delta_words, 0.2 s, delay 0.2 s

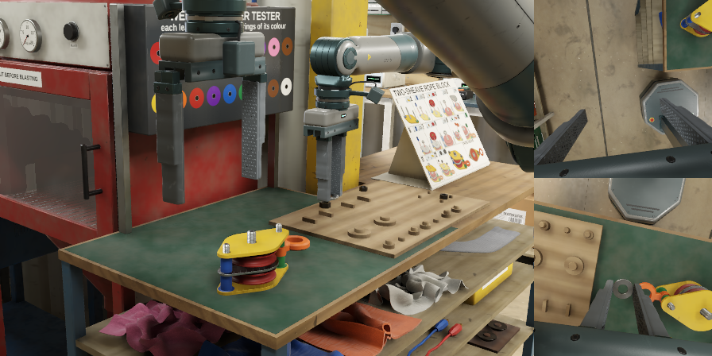R 128 341 1230, 1 100 0, -58 1 -81, 35. L -57 192 738, 0 100 0, 58 0 81, 128. Base. Camera 474, 0 25 97, 100 -2 0

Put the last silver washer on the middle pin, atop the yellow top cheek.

R left 104 down 3 near 88 tipleft 1 close 8 L tipaway 0 B500500500
